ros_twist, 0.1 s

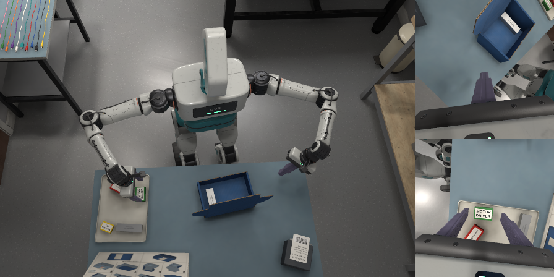R 382 -411 116, 4 18 -98, 98 -21 0, 89. L 456 254 171, 0 -43 -90, -64 -70 33, 0. Base. Camera 814 -216 1654, -37 11 -92, 22 98 2

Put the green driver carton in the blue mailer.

right_twist: {linear: {x: -0.008, y: -0.016, z: -0.003}, angular: {x: -0.03, y: 0.00, z: 0.09}}
right_gripper: {position: 0.089}
left_twist: {linear: {x: 0.000, y: 0.000, z: 0.000}, angular: {x: 0.00, y: 0.00, z: 0.00}}
left_gripper: {position: 0.000}
cmd_vel: {linear: {x: 0.000, y: 0.000}, angular: {z: 0.00}}
